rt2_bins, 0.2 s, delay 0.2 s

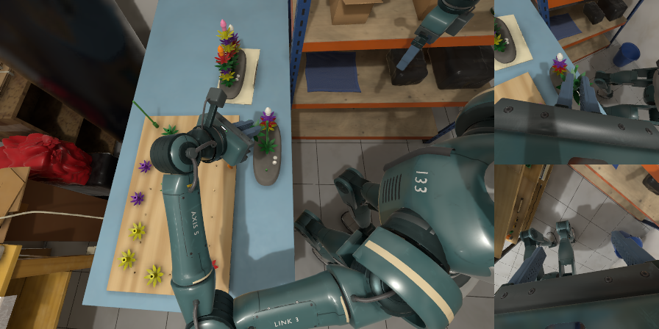R 307 -282 200, 0 0 -100, 0 -100 0, 110. L 434 188 235, 4 -77 -64, -100 -6 0, 12. Base. Camera 234 335 681, 30 -17 -94, -68 -73 -9

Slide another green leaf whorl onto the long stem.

0 128 128 128 128 128 128 0 129 113 127 128 128 128 255 128 128 128
